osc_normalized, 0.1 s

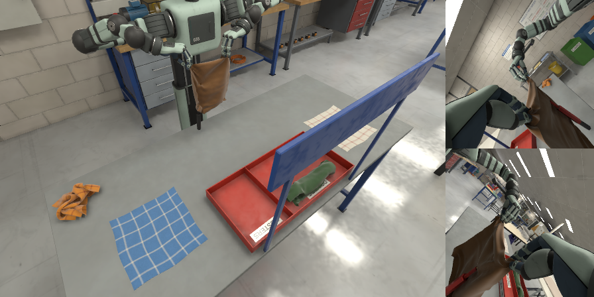R 386 -221 365, 17 40 -90, 44 78 44, 0, tips 12 34 104, 18 43 106, 4 43 106, -11 38 102. L 381 -43 361, 10 -43 -89, -22 87 -45, 0, tips 13 -31 105, 18 -42 105, 6 -41 106, -10 -38 102. Base. Camera 1162 -584 770, -58 39 -72, 57 82 -1

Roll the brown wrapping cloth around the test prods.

[0.000, 0.000, 0.000, 0.000, 0.000, 0.000, 1.00, 0.000, 0.000, 0.000, 0.000, 0.000, 0.000, 0.000, 0.000, 0.000, 0.000, 0.000, 0.000, 0.000, 0.000, 0.000, 0.000, 0.000, 0.000, 1.00, 0.000, 0.000, 0.000, 0.000, 0.000, 0.000, 0.000, 0.000, 0.000, 0.000, 0.000, 0.000, 0.000, 0.000, 0.000]
